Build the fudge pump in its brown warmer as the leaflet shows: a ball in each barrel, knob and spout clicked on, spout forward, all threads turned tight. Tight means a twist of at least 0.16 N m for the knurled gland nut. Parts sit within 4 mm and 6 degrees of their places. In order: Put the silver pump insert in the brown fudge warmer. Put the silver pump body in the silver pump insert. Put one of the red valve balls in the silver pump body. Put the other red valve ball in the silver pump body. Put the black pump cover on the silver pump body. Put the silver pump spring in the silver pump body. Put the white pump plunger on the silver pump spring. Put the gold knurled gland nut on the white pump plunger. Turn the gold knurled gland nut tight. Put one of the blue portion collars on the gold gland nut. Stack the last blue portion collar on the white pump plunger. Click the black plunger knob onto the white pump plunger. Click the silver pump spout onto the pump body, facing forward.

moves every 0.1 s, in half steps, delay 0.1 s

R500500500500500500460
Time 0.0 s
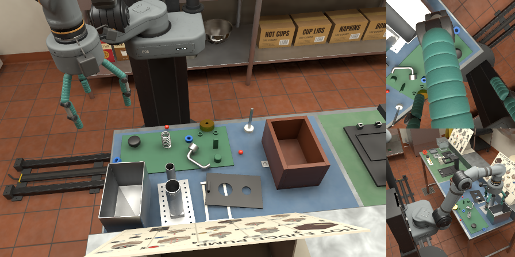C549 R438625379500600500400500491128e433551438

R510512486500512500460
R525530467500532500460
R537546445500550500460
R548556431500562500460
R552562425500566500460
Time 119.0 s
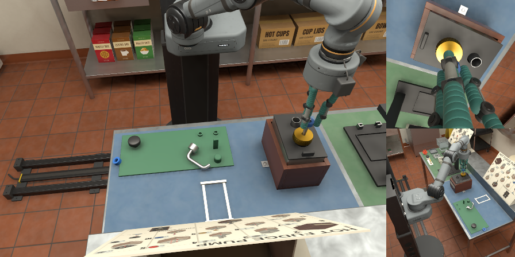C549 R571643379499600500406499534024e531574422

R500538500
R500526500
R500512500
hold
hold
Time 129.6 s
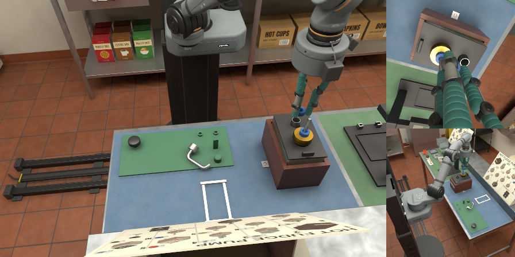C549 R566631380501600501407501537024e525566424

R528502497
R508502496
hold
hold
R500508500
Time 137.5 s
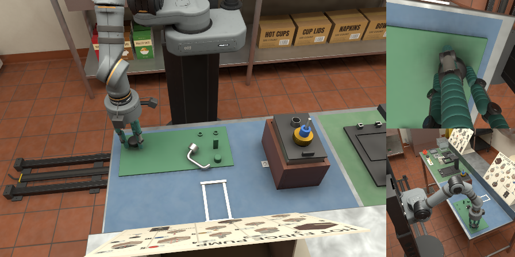C549 R444691405500600500417500556040e448572441

hold
hold
R500500500500500500490
hold
hold
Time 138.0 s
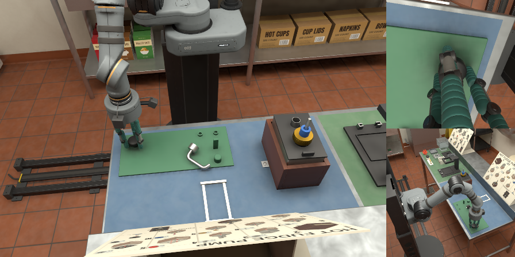C549 R444691405500600500417500556039e448572441

hold
hold
R516472496
R534446491
R562438486
R585446482
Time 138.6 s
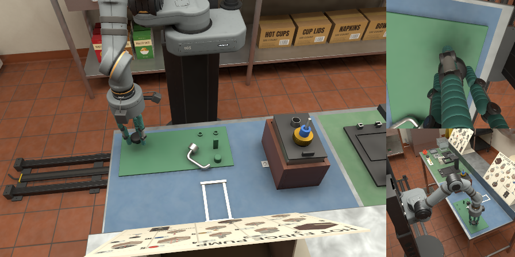C549 R449684403500600500417500556039e451568443

R595450479
R597454479500500500500
R599454479
R597454481e548490501
R599454479
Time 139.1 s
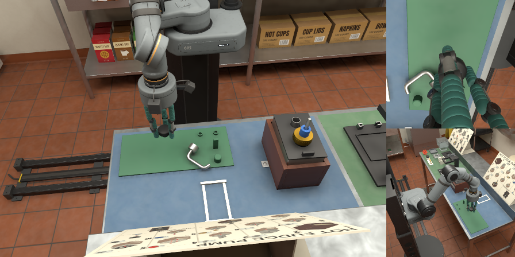C549 R475670398500600500417500556039e465560444

R599454479
R597454479
R595454479
R595454479
R597454477
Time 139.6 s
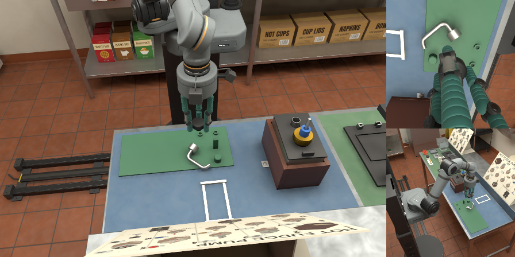C549 R502657393500600500417500556039e478558442

R599456479
R597456479
R597454479
R597454479
R599454477
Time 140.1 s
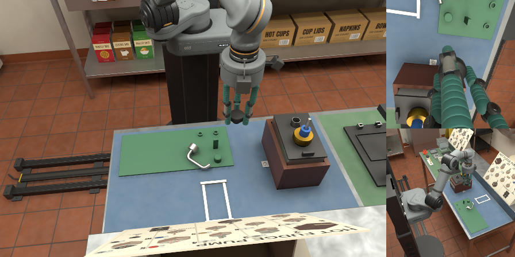C549 R528644388500600500417500556039e494558436

R599454477
R597456479e577524468
R597458479
R597466477
R599476477
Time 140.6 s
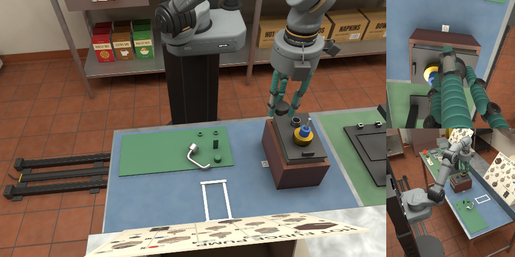C549 R555632382500600500417500556039e514563428

R581494480
R556504485
R526506491
hold
hold
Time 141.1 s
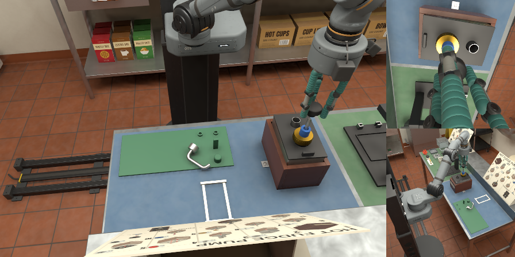C549 R571631379500600500417500556039e533570422

hold
R502506500
R502512500
R500514500
R498514500
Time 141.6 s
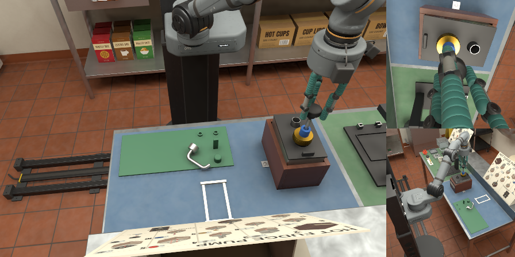C549 R571633379500600500417500556039e533570422

R498518500
R500522500
R502514500
hold
R500500500
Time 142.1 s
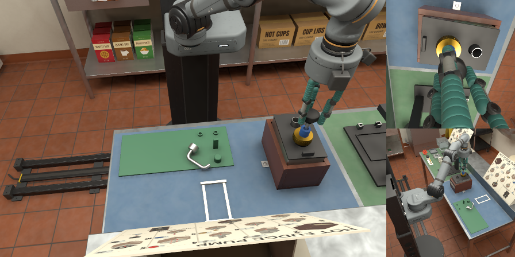C549 R571637379500600500417500556039e532571422

hold
hold
hold
R500502500
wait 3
R500508500
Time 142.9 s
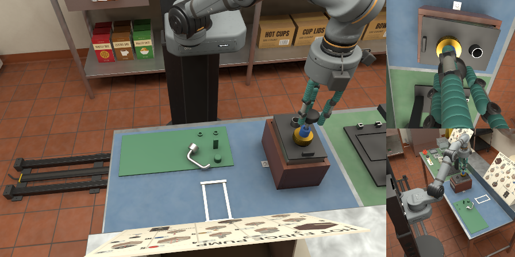C549 R571637379500600500417500556039e531571422

R500516500
R500520500
R500526500
R500526498
R500526498
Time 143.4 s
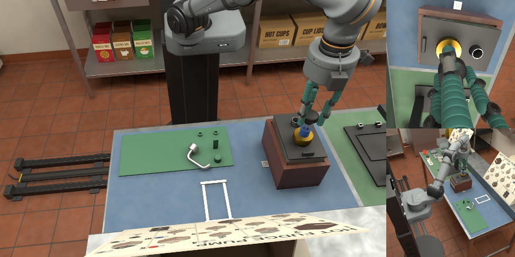C549 R571638379501600499417501556039e531572422

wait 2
R500510498
R500494498
R500478496
R500464500
R500462502
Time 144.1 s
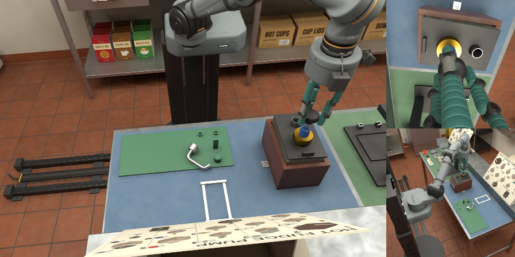C549 R571636379500600500417500556039e532571422

R500470500
R500484498
hold
hold
R500494502
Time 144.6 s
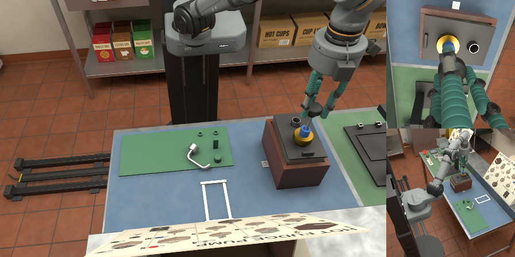C549 R571631379500600500417500556039e533570422

hold
R500498500
R500514502
R500528502
R498536500
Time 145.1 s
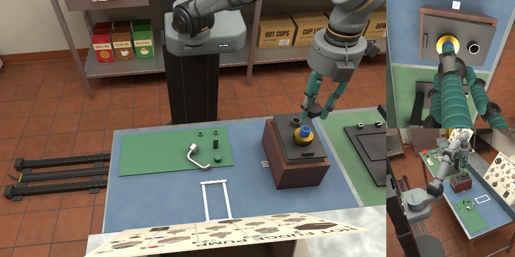C549 R571633379500600500417500556039e533570422

R498532498e490516496
R500516500
hold
hold
hold
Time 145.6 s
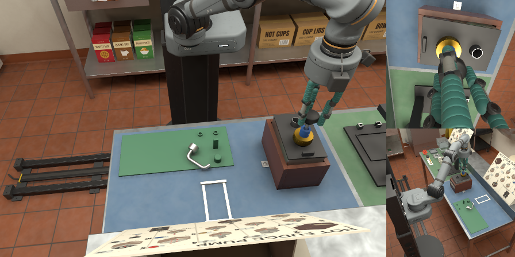C549 R571638379500600500417500556039e531572422

hold
R500502500500500500517
hold
hold
hold
hold
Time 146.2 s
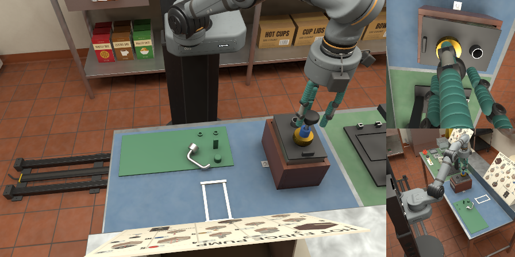C549 R571638379500600500417500556056e531572422

hold
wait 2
R496468502500500500505
R486440502500498500500
R454440507500490500500
R420462512500482502500
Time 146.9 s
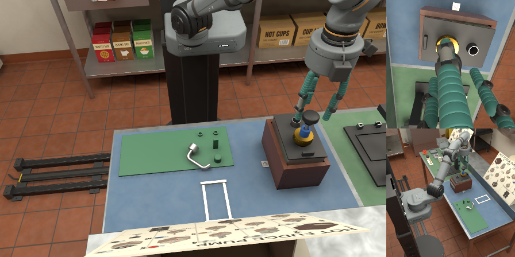C549 R569630379500600499416501555061e531569423

R398488515502478500500
R396514517502478500500
R402540515502478500500
R412556514502480500500
R416568514502482500500
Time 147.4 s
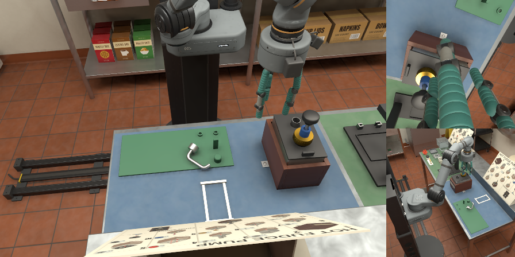C549 R543632383500600499407500536061e509560430

R418570514500482500500
R418570514500482500500e442506514
R418568512500482500500e446510511
R416570512500482500500e450510509
R418570512500482500500
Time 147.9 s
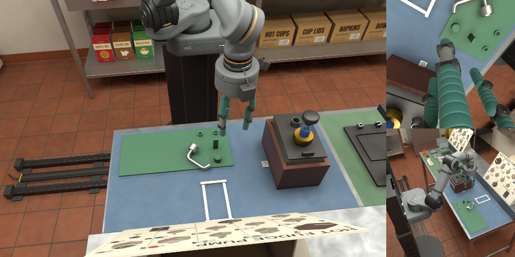C549 R520652386500600499402500519061e493560434

R418570514500482500500
R418568512500484500500
R418568512502484500500
R422566512502484500500
R436554510500486500500
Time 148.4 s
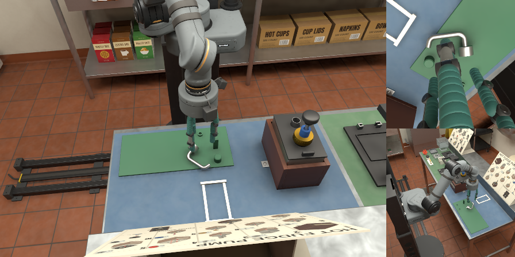C549 R498671389500600500400500503061e481564434

R456538507498490500500
R478518503
R494504502500498500500
hold
hold
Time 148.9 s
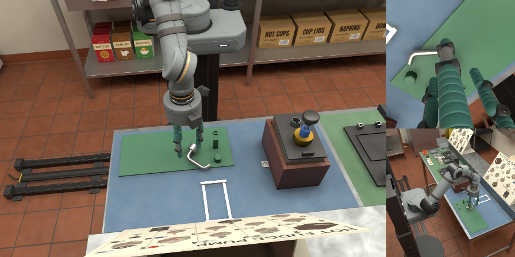C549 R489678390500600500400500496061e476566433

R502522498500498500467
R504546498500496500500
R502556498
R500554498
R500540500
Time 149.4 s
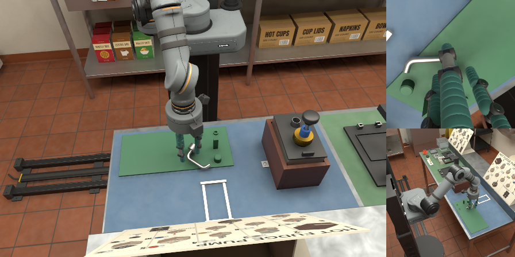C549 R490687389500600500400500494042e477571430

R500524500
R500514500
R500510500
hold
hold
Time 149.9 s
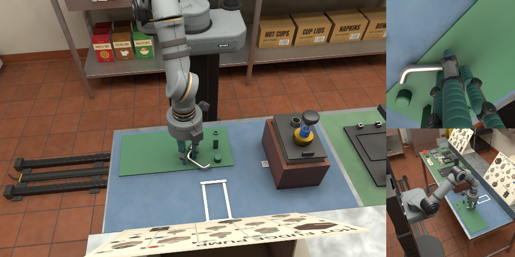C549 R490693389500600500400500495028e478575427

R500502500500498500471
hold
hold
hold
hold
hold
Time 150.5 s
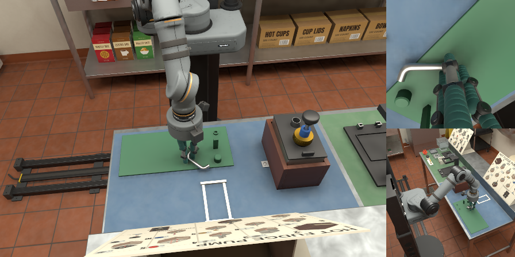C549 R490693389500600500400500494016e478575427

hold
hold
hold
hold
R508474500502506500500e500492512
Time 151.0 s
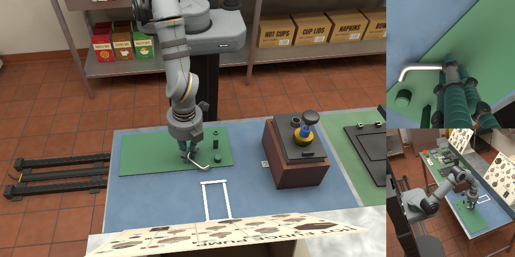C549 R490693389500600500400500494015e478575427

R516452502504514498500
R524448503512534494500
R528458503520554491500
R534462501524564489500
R538462505524564489500
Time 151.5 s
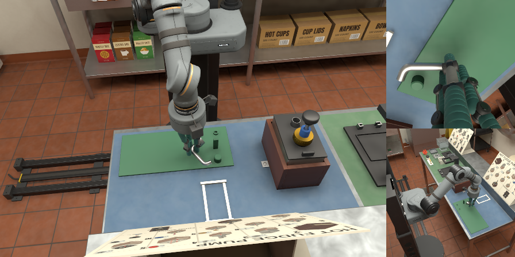C549 R494683390504600508402503519015e477572427

R542458507526562489500
R544460505530560489500
R548462503532558489500
R552462503534558487500
R554462505538558487500
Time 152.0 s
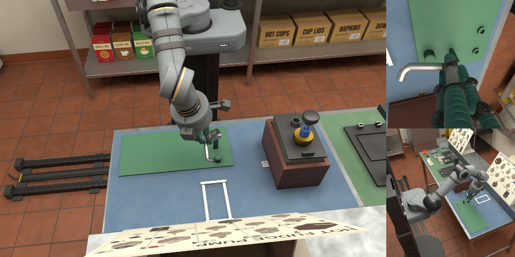C549 R506672392524593526429498570015e477572421

R554462505540556487500
R556464505542552487500
R556464505544550487500
R554466505546548487500
R554466505550546485500e489536480
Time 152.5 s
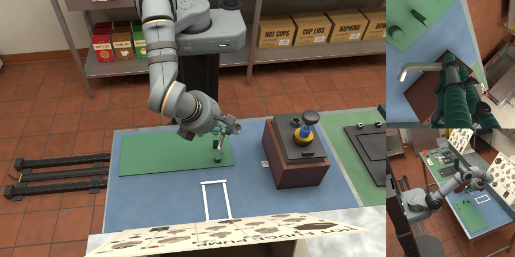C549 R521662393551576541471471591015e476576414

R556466503552542485500e493538480
R554468503554540485500
R552472503556536485500
R550474503558534486500
R548474503560532486500
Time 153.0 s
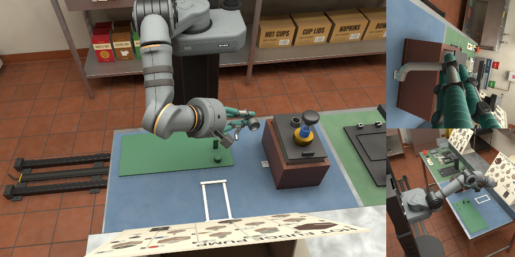C549 R536653395575546547499429571015e475586408

R544476503560528486500
R542478501560524486500
R542478501562522484500
R538482501564520486500
R536484501564518486500
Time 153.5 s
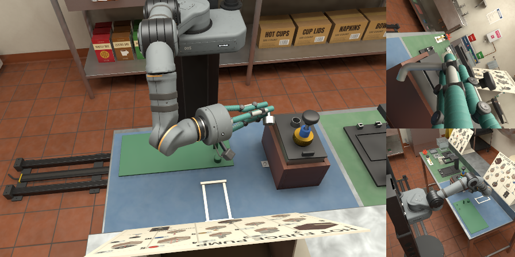C549 R548646395591508541500402519015e477596403

R534484499564516486500
R534486499566514488500
R530488499566512488500
R528490499566512488500e528530505
R530492499562510490500e534524507
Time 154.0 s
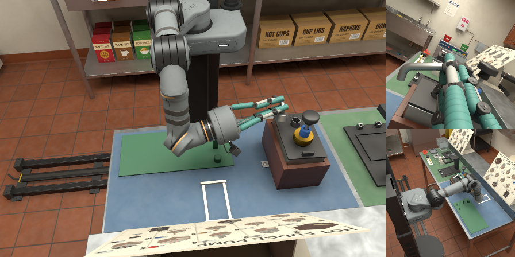C549 R557642395595477522488410459015e483605400

R532492499556508489500e542518503
R542496499534504493500
R546502501
R530502503
hold
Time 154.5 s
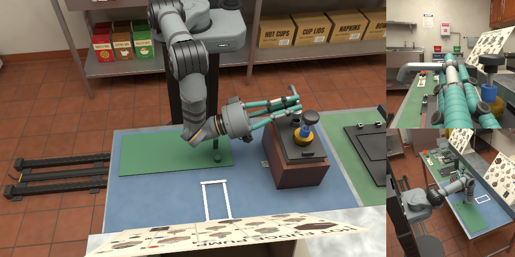C549 R568641395594465504479434428015e495609401

R498498500
hold
R502502500
R502508500500496500500
R500516498500494502500
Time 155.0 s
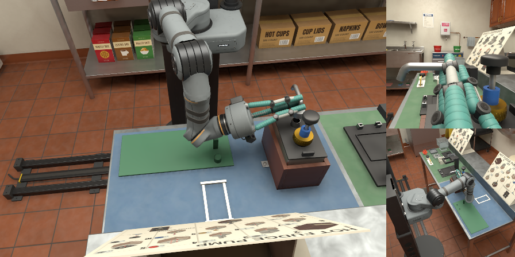C549 R569641395594466504479434428015e496609401

R500518496500496502500
R502518500
R502522502500498500500
R500522500
R498514500
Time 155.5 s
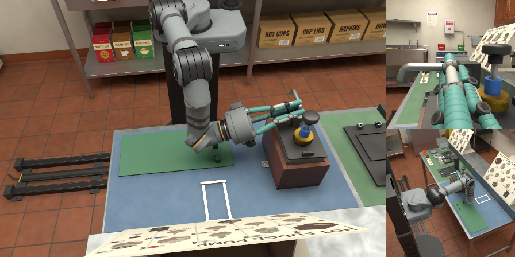C549 R569646395594466508482433428015e496614400

R500504500
R500500500
hold
hold
R500504500
R500508500
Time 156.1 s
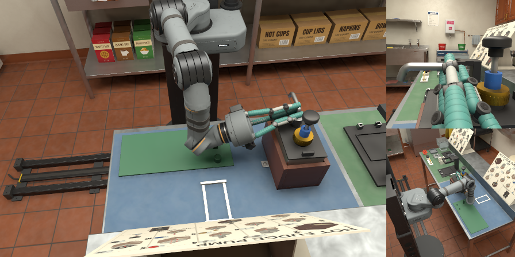C549 R569648395594466508482434427015e496615400

R500508500
hold
hold
hold
R500504500
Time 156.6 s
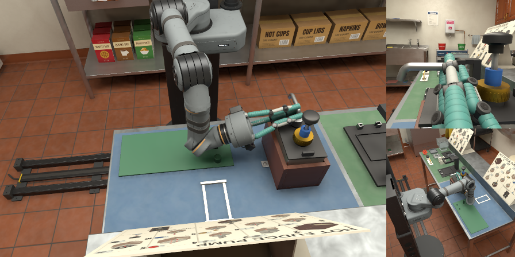C549 R569649395594466508482433427015e496617400

R500510500
R500514500
R500516500
hold
R500514498
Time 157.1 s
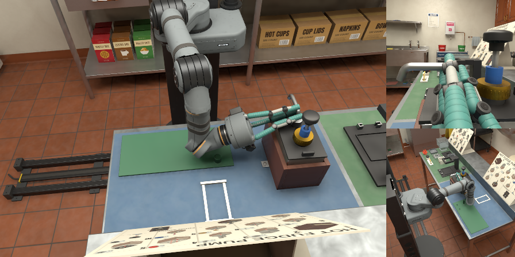C549 R569650395593465508481434427015e496619400

hold
hold
R500504498
R500496498
R500494498
hold
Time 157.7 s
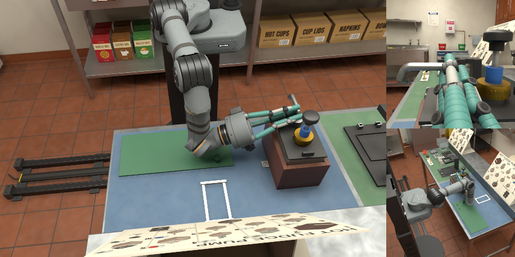C549 R569650395594466508482434427015e496618400

hold
hold
R500498502
R500500502
R500500500
hold
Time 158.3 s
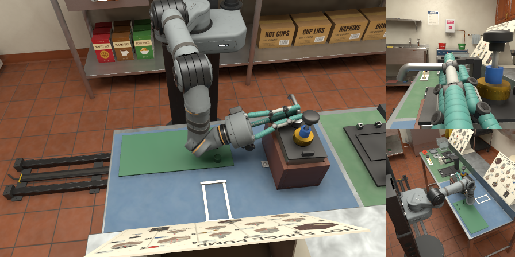C549 R569650395594466508483433427015e496617400

hold
R500500500500500500513
hold
hold
hold
hold
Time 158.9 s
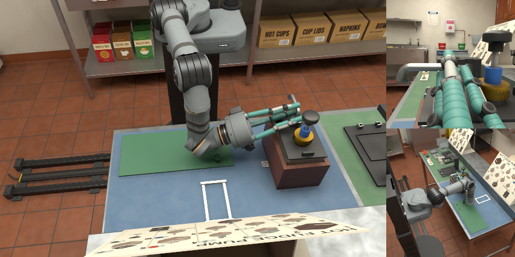C549 R569650395594466508483434427028e496617399

hold
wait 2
R480496497
R456492497500500500532
R428482494
R412468494
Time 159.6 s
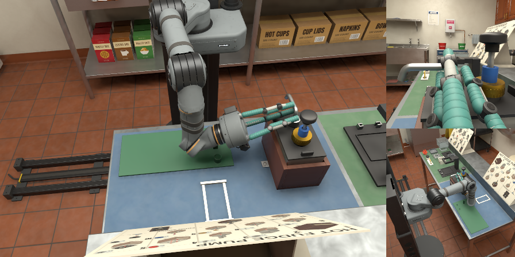C549 R563649394594467508483434427033e492617399

R418446496
R436428496
R456434497
R470452497
R484474498
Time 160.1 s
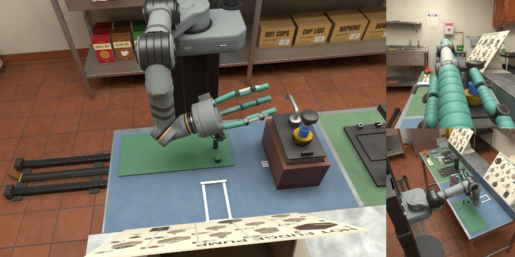C549 R545634393594467508483433427060e474602402

hold
hold
hold
hold
hold
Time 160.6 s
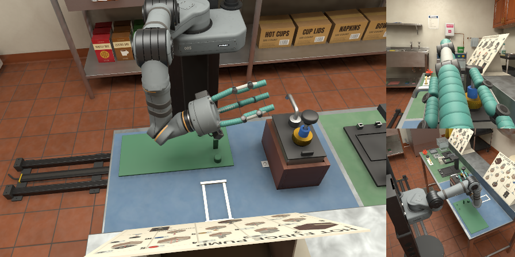C549 R544632393594467508483434427060e473600402

hold
hold
hold
hold
hold
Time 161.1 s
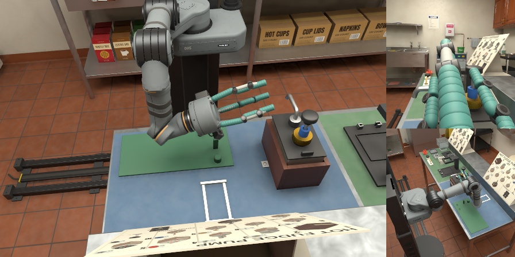C549 R544632393594466508483434427060e473600402

hold
hold
hold
hold
hold
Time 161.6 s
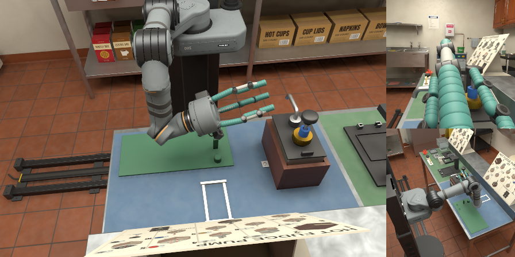C549 R544632393594466508483434427060e473600402

done
